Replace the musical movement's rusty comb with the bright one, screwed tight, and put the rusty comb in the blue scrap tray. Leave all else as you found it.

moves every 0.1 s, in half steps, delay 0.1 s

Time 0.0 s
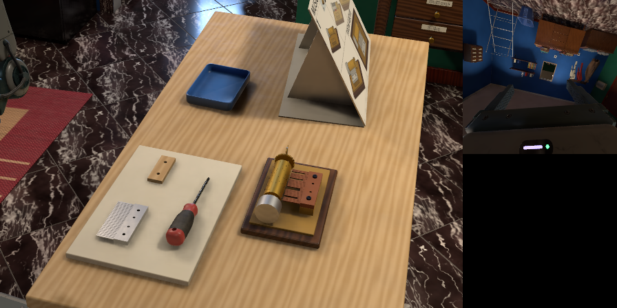C536 R393666468471507405592531475110e382582544

hold
B500500502
B500500509
B501500519
B501500530
R502500501 B501500539
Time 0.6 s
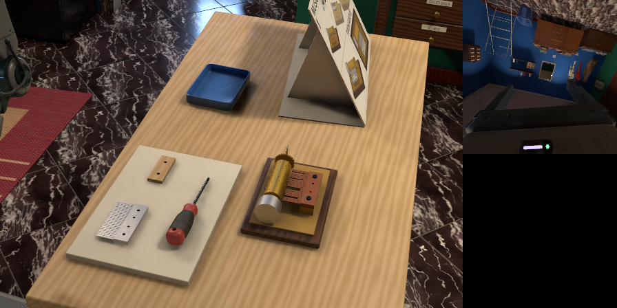C536 R396666469473507404592531477110e382582546

B501500547
B501500554
B502500560
R499500502 B502500566
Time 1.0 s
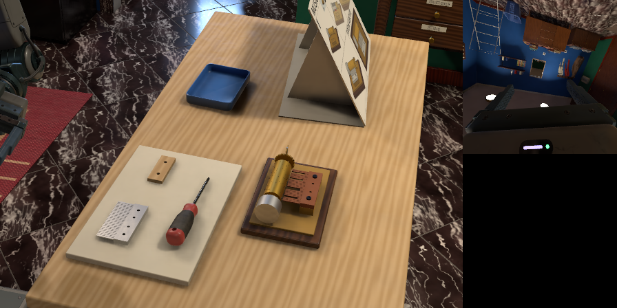C536 R406666481486507401594531489110e383582555

R502500501 B501500573
B500500580
B501500583
B502501584
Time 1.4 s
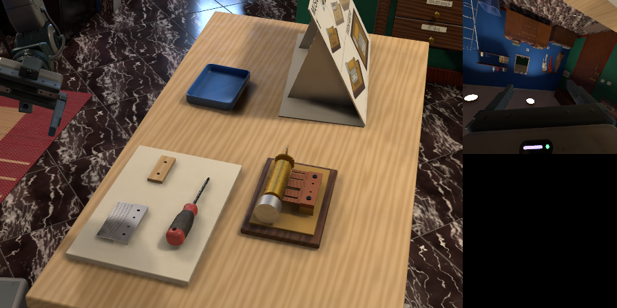C536 R422667501507507401594532509110e381581568

R491500499 B502501584
B503501584
B503501583
B503501580
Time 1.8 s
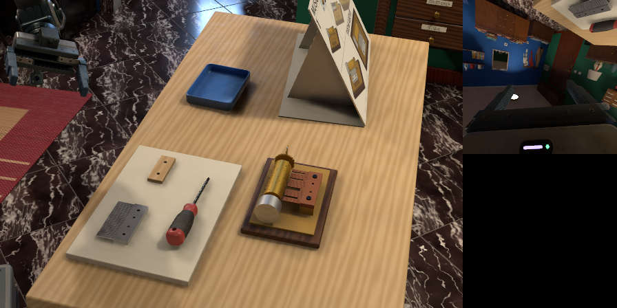C536 R430666528531507405590531532110e375581583

B502501576
B502501572
B502501568
B502501561
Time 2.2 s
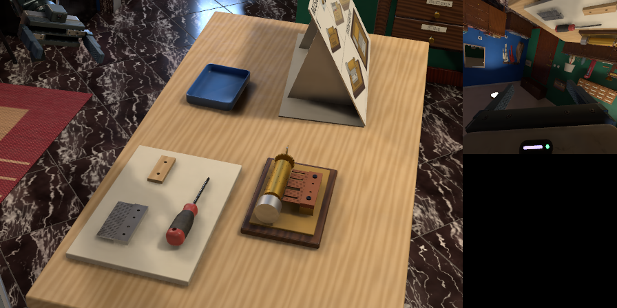C536 R434666555552507415580531551110e367581596

B501501554
B500501545
B500501537
R505504503 B500501528
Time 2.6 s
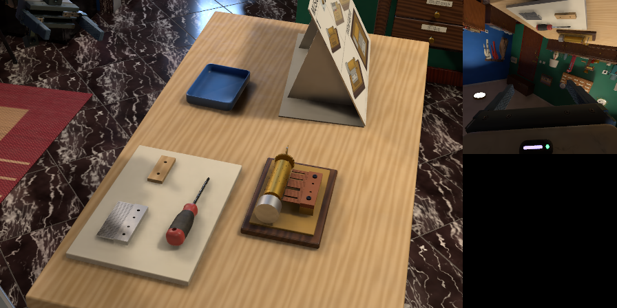C536 R432666574565507425570531564110e360581604

B500501520
R504502500 B500501511
B501501502
B504501491
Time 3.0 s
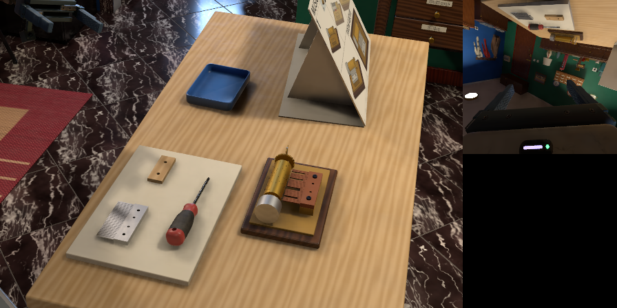C536 R431666582570507429566531568110e358582608

B508501481
B512501468
R501500498 B516500457
R502500497 B520500447
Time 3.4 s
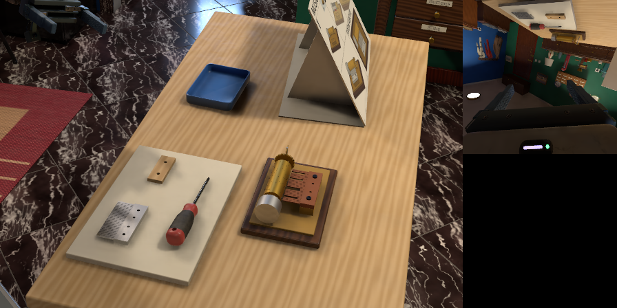C536 R434666579567507426568531566110e362582608

B523500438
B526499429
B529498420
R501502498 B531498414
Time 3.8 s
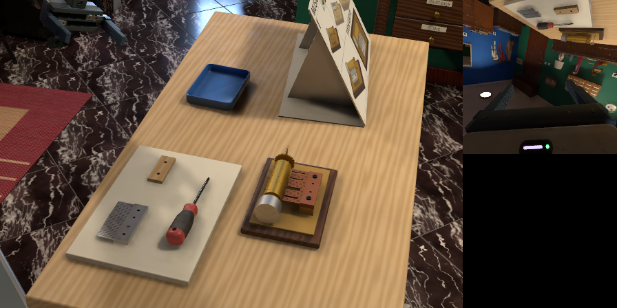C536 R444666568556507417577531555110e377582607

B533497411
B534497408
B535496407
B535496408
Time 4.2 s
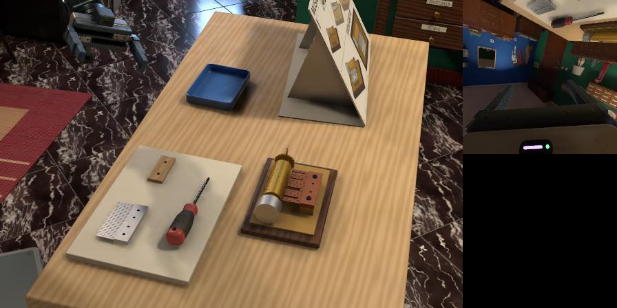C536 R455666546535507407588531536110e399582600

B535496410
B534496414
B533496419
B531496424
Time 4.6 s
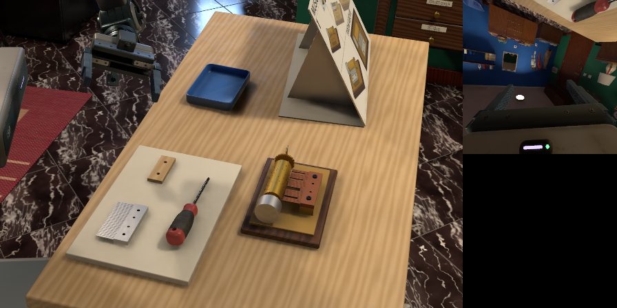C536 R461666521511507401594531513110e420582588

B529497431
B526497439
B523497448
R499498502 B519498457
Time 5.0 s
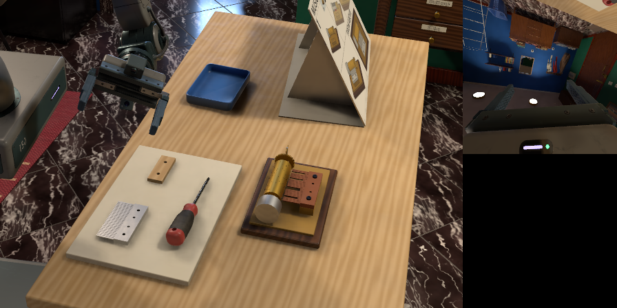C536 R461666500490507401595531493110e435582573

B515498468
B511498477
B507498484
R502500501
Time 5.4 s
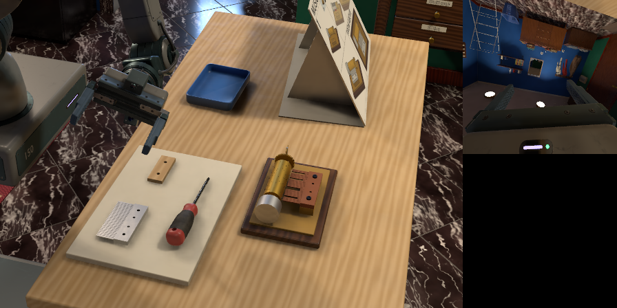C536 R460666489479507402593531482110e442582564

hold
hold
hold
hold
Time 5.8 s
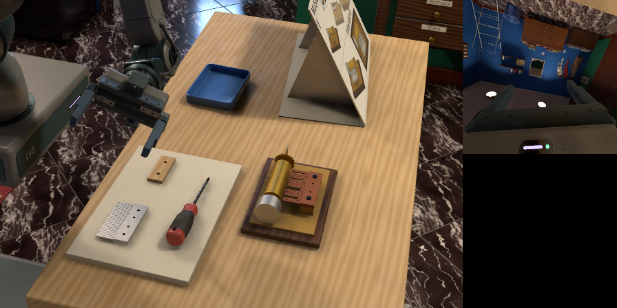C536 R460666488478507403593531481110e443582564

R500496500 B500500500
R500484500e500484500
R500468500e502468501
R500454500e498456499
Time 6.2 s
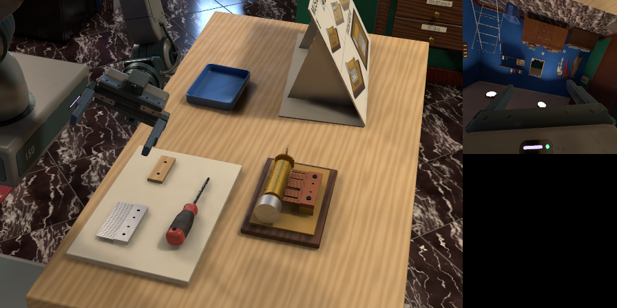C536 R460665488478507403593531481110e442581564

R500446500e491450499
R498448499e493452500
R498456499e497456501
R500460500e501460498
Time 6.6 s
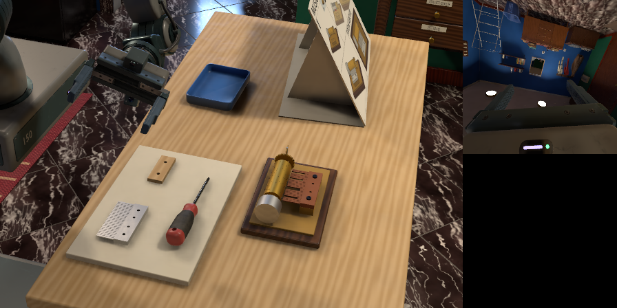C536 R460654488478507403593531481110e441570564

R500460500e501460498
R500462500e504460500
R500472500e513466501
R500486500e513482501
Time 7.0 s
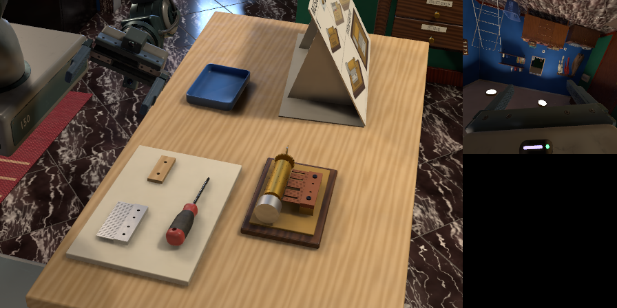C536 R460645488478507403593531481110e441562563

R500498500e504496500
hold
R500498500
hold
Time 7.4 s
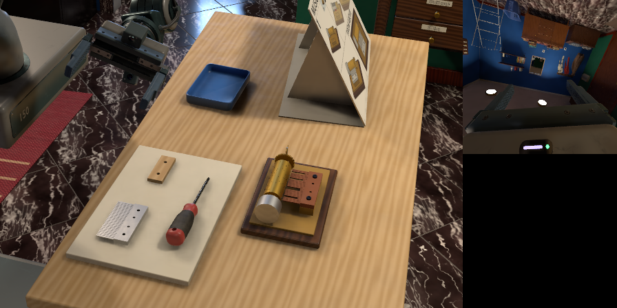C536 R460644488478507403593531481110e443559564

R501502498501500498500
R503510499506502483500
R506520499515504465494
R509534496522510445500
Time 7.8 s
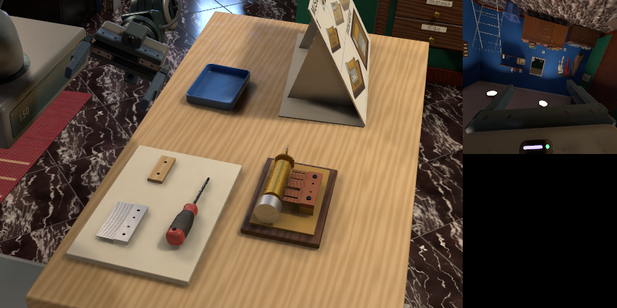C536 R460645488478510403595527482110e442559563

R512544496529516431495
R515548498532522426500
R514548499535526425497
R516550501535534428500
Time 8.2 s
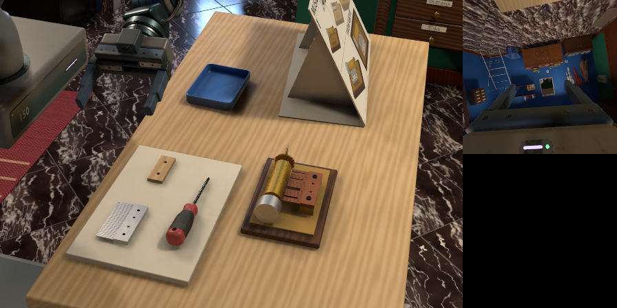C536 R463653487479539410595486472100e435555560

R516550501536540430496
R516548501537544433500
R515546502538548439496
R517544503539554444500
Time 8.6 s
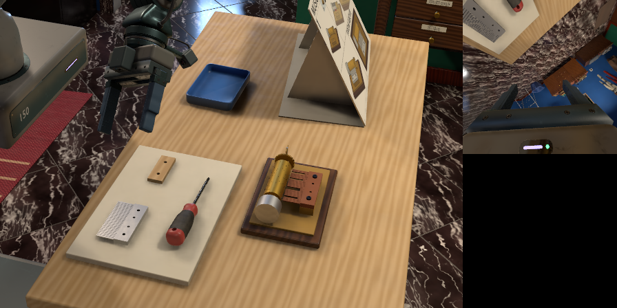C536 R466664487485570430565454440093e430553554

R518544504541558448496
R518544504543560454500
R516544505543564461496
R516544505544566466500
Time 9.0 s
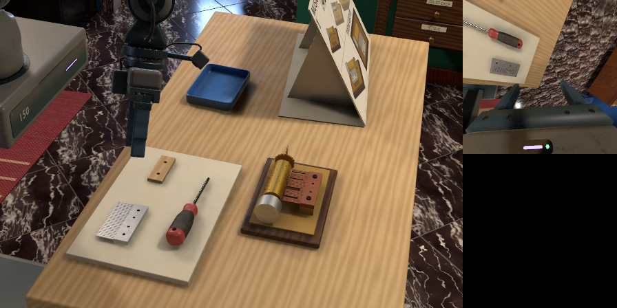C536 R470673488493591459514460409085e429553546

R516542508546568472497
R516540508549570478500
R515538509552570485496
R517538511553570490500
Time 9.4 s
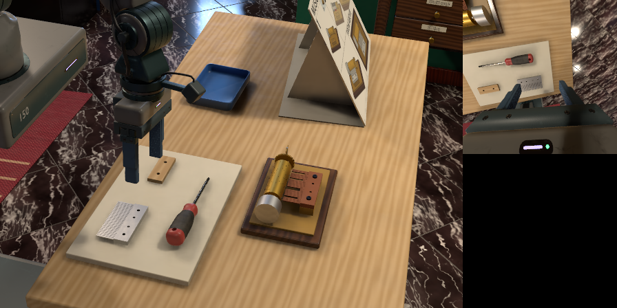C536 R474682489501600493461494408078e429558530

R517538511554568496496
R516536508555568503500
R516534508558566510496
R516532508559564515500
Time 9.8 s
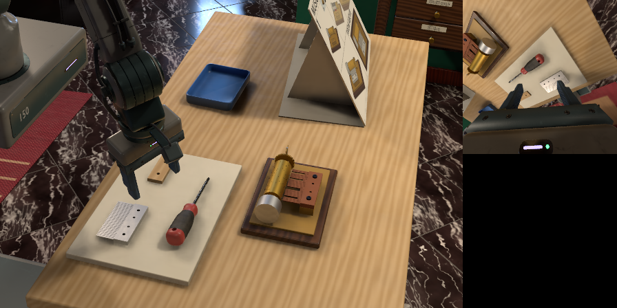C536 R478690490510595528421525444070e430568513

R516532508560560521497
R516532505561556526500
R516532505559552530497
R515538507554544531500
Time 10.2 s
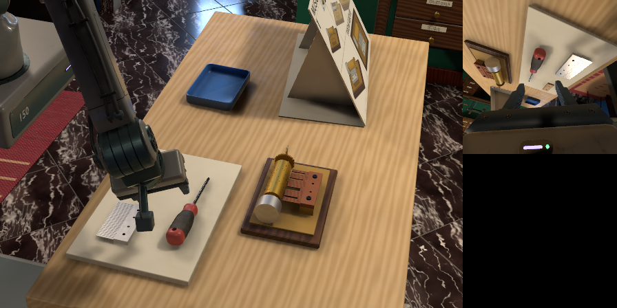C536 R481697491518577561403524497063e434584498

R514546508546534528500
R510552511529520518500
R505550510512508507500
R502530508
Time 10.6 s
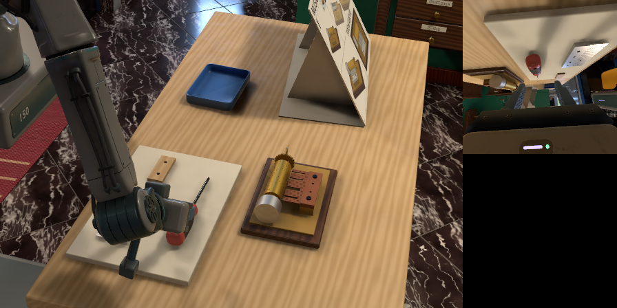C536 R484706493522558578404501527060e438603489

hold
hold
hold
R509512508
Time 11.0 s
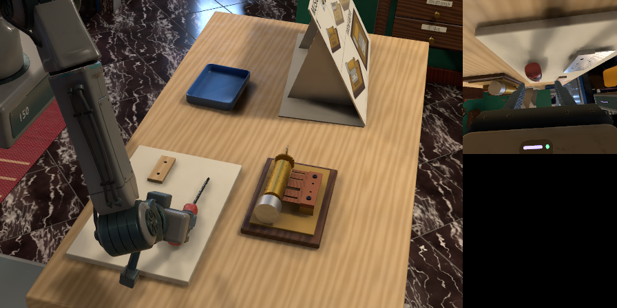C536 R485710494523557579404500528060e439606488

R518524516
R518530516
R512528512
R506526509
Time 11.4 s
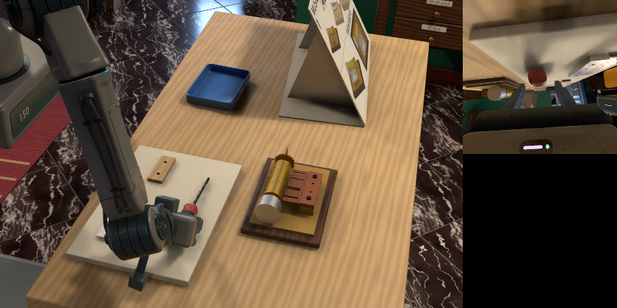C536 R488715497522557579404500527060e441609488

R503522507
hold
R499504502
hold
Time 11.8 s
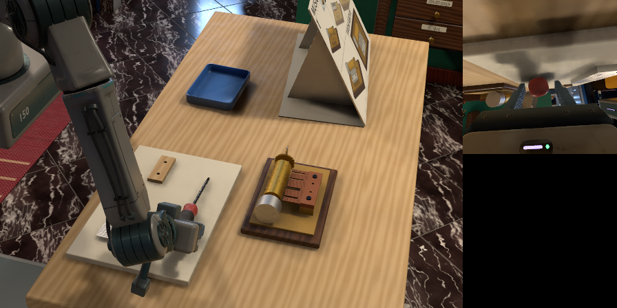C536 R488719498523557579404500527060e442612487

hold
R500498500500500500460
R500498500500500500460
R500500500500500500460
R500500500500500500467
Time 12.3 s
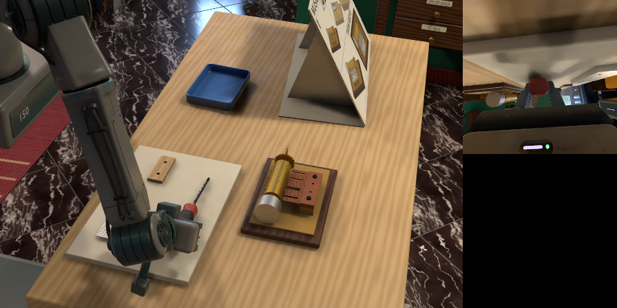C536 R488719498523557579404500527033e442612487

R500496500
R500472500
R500442500
R500412500
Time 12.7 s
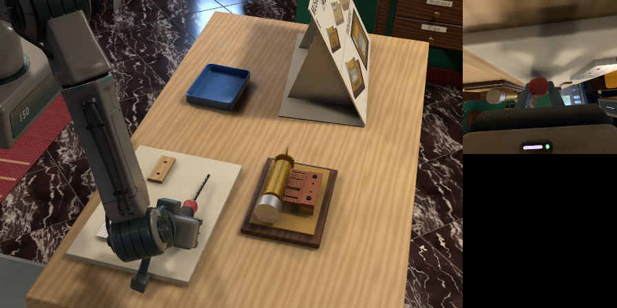C536 R488715498523557579404500528033e442610488

R503396502498498499500
R514392504491496492500
R527396510482492484500
R545414518466484475500
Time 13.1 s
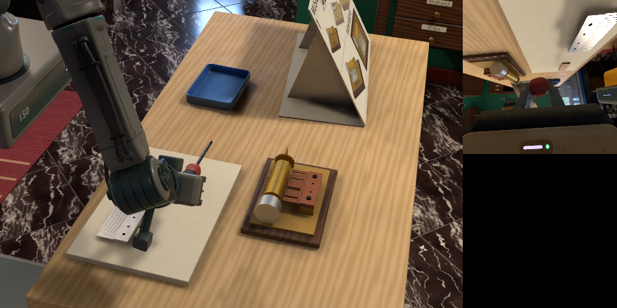C536 R490693498524561576404505526033e438593494

R561434523452478468500
R571454525445474464500
R573464526442472464500
R572468524442470469500
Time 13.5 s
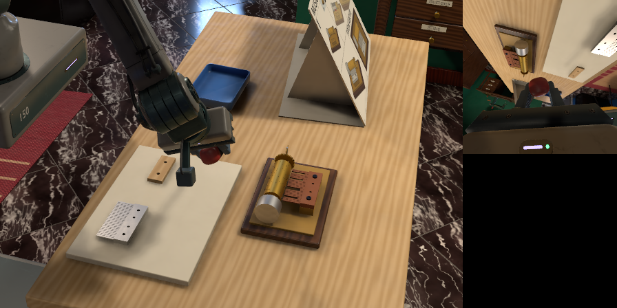C536 R503680503529578555406534502033e436576508

R571466525440468472500
R571466525439466477500
R572464524440464479500
R572464524438464483500
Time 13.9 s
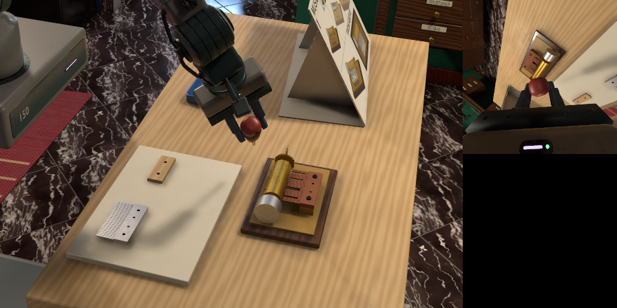C536 R519673509536590525418543462033e437566523

R571464522436464486500
R571464525435464491500
R571466522438466494500
R566482519443470498500
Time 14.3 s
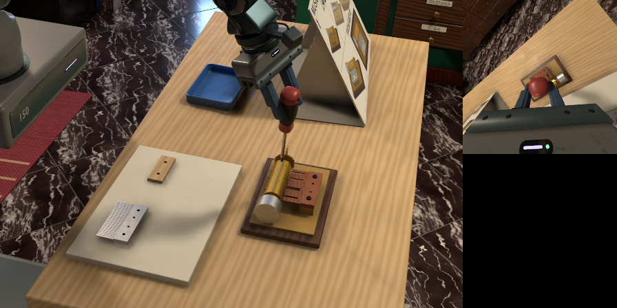C536 R534666514542590493438523425033e442562541

R553504516451474500500
R531526510469486500500
R511538502488496500500
R498530496
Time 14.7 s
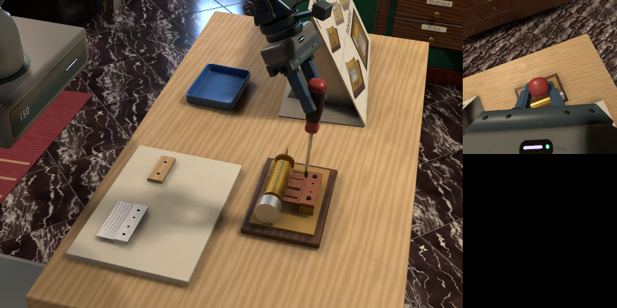C536 R544667518545585474450500413033e450565557

R498512496
hold
hold
R502504485500494500500
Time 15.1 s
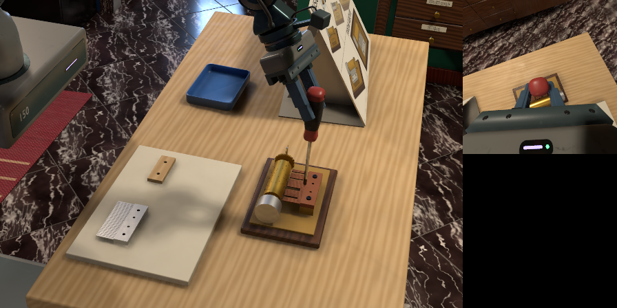C536 R543670518545585474450500413033e452567558

R507510474500490500500
R507512476
R506510490500498500500
hold
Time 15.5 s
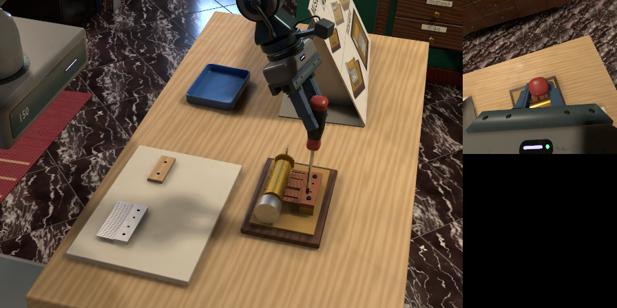C536 R545672513546585476454500411033e453568553

hold
hold
hold
R500502500
R502504497
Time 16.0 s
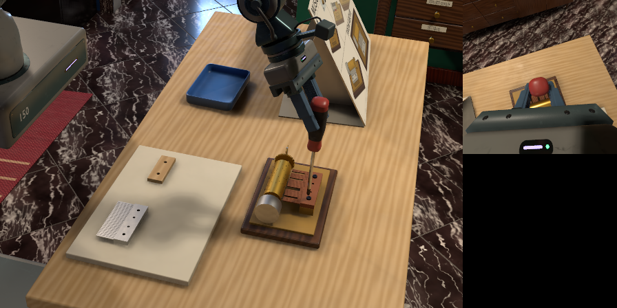C536 R545673513546585476454500411033e453569552

R503506495
R502508497
R500510500
R498510499500498500500
